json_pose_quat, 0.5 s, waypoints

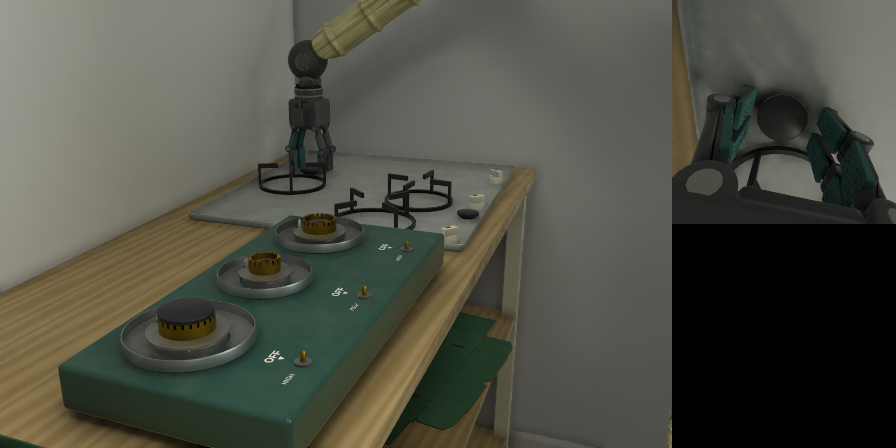R 811 -684 27, -1 0 -100, -91 42 0, 64. Camera 545 884 417, 13 -94 -32, -99 -13 -1
{"arm": {"position": [0.811, -0.684, 0.027], "rotation": [0.003, 0.539, -0.843, -0.001], "gripper": 0.064}}

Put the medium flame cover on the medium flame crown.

{"arm": {"position": [0.810, -0.684, 0.027], "rotation": [-0.001, 0.535, -0.845, 0.000], "gripper": 0.039}}
